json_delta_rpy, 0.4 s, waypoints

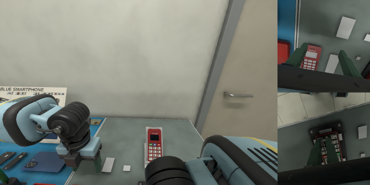R 307 16 54, 0 0 -100, -30 95 0, 13. L 354 279 74, 0 0 -100, 33 -95 0, 72. Base. Head 22 22. Camera 232 35 439, 86 35 -38, 37 -93 0

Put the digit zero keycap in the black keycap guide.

{"right": {"position": {"x": -3.4, "y": 7.2, "z": -4.3}, "rotation": {"roll": 0.4, "pitch": 0.1, "yaw": 1.4}, "grip": 0.09}, "left": {"position": {"x": 0.0, "y": -0.2, "z": -0.4}, "rotation": {"roll": -0.5, "pitch": 0.4, "yaw": 0.1}}, "base": {"forward": -0.1, "left": -0.3, "turn_left": 0.0}}
